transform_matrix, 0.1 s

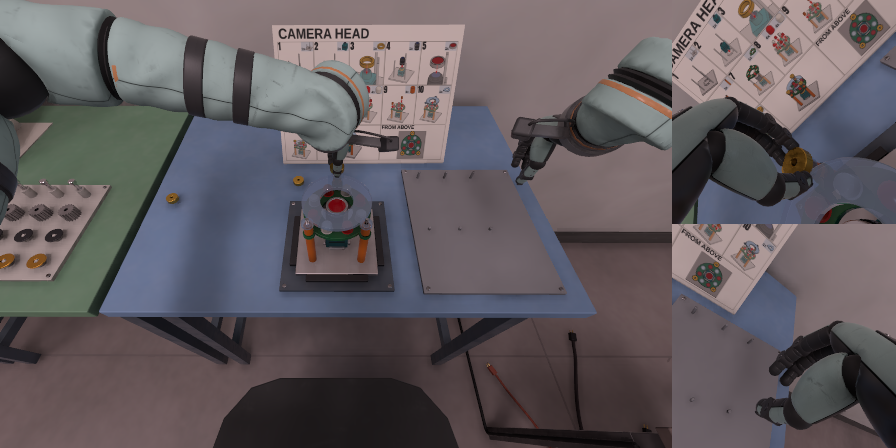R 449 -287 203, 0 0 -100, 94 -35 0, 23, tips 13 22 105, 20 57 105, 5 57 105. L 512 -1 153, 0 1 -100, -100 -3 0, 19, tips 15 -23 104, 20 -56 106, 4 -53 105. Base. Head 0 48. Camera 133 0 508, 57 0 -82, 0 -100 0
right matrix: 0.347 0.938 -0.001 0.449 0.938 -0.347 -0.002 -0.287 -0.002 0.000 -1.000 0.203; gripper: 0.023; thumb: 0.013 0.022 0.105; index: 0.020 0.057 0.105; middle: 0.005 0.057 0.105
left matrix: 0.031 -1.000 -0.002 0.512 -1.000 -0.031 0.005 -0.001 -0.005 0.002 -1.000 0.153; gripper: 0.019; thumb: 0.015 -0.023 0.104; index: 0.020 -0.056 0.106; middle: 0.004 -0.053 0.105
base: 0.000 0.000 0.000
head: -0.001 0.839

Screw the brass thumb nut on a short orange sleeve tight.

right matrix: 0.347 0.938 0.001 0.448 0.938 -0.347 -0.002 -0.287 -0.002 0.001 -1.000 0.203; index: 0.020 0.058 0.105; middle: 0.005 0.058 0.105
left matrix: -0.418 -0.908 -0.002 0.511 -0.908 0.418 -0.003 0.000 0.003 0.001 -1.000 0.152; gripper: 0.003; thumb: 0.013 -0.031 0.102; index: 0.019 -0.050 0.104; middle: 0.005 -0.048 0.103
head: -0.002 0.837
